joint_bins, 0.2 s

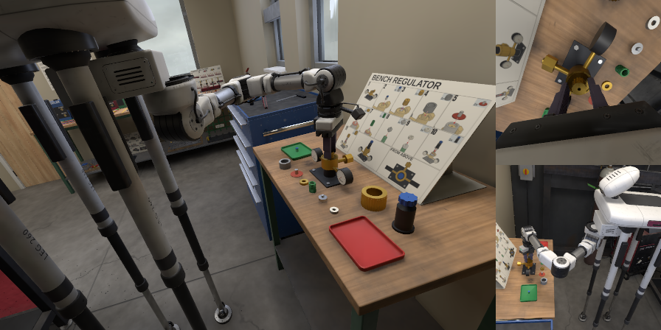R joints -56 91 86 119 -93 -94 164, 661 -29 941, -1 1 -100, -75 -66 0, 35. Torso joints 655. Base. Camera 309 -633 1282, 12 88 -46, 96 -22 -17

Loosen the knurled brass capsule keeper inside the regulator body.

129 128 128 127 127 128 130 82 128 128 128 128
